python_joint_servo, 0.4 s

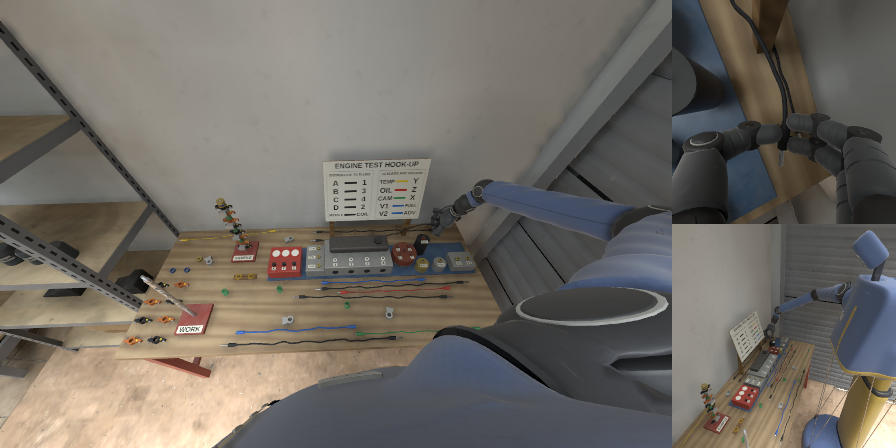R joints 29 73 -54 78 -44 -7 122, 686 -771 84, 34 3 -94, 75 -62 25, 4, tips 0 -14 157, 15 12 159, -15 14 159. Torso joints 902. Base. Camera 129 -38 987, 62 -21 -75, -33 -94 -1
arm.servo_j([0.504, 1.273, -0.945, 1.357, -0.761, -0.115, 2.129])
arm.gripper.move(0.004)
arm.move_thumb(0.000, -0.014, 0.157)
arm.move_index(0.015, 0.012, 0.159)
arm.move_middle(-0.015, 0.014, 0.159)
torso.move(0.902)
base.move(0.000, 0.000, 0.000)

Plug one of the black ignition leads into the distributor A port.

arm.servo_j([0.221, 1.405, -0.883, 1.545, -0.247, -0.170, 2.506])
arm.gripper.move(0.000)
arm.move_thumb(0.000, -0.001, 0.148)
arm.move_index(0.015, 0.000, 0.152)
arm.move_middle(-0.015, 0.001, 0.152)
